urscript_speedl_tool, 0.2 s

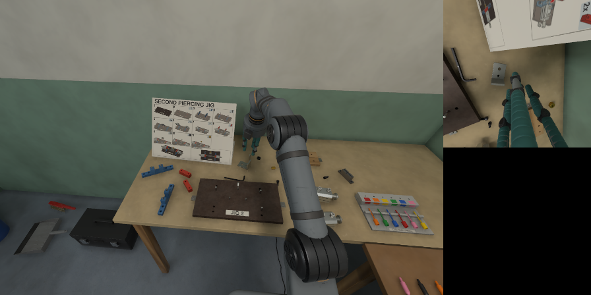R 140 627 706, -1 98 19, -43 -18 89, 40. Base. Camera 710, 0 66 75, 100 0 0

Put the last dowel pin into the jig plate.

speedl(in_tool([-0.025, 0.002, 0.064, -0.02, -0.01, 0.00]), a=5)
rq_move(176)
set_base([0.000, 0.000, 0.00])
